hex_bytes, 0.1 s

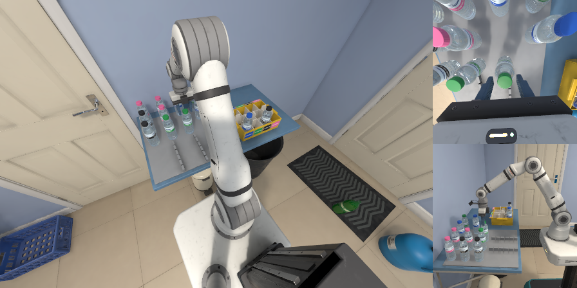R -169 518 617, -1 100 1, 89 0 45, 50. Base. Camera 692, 0 80 60, 100 0 0

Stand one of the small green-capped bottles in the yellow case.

801800807800800800D54800800800
